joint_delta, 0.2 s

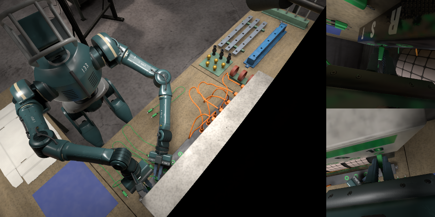R joints 102 5 -104 47 -91 66 -141, 689 -48 270, 48 4 -87, 10 -100 1, 11. L joints 65 26 -89 67 -62 15 -51, 626 14 74, 50 -73 -47, 83 56 2, 11. Torso joints 393. Base. Camera 878 -32 1134, -43 26 -86, 65 76 -9

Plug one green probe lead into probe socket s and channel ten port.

R490484502456493475478489 L488476497456503521491489 T499 B500500500
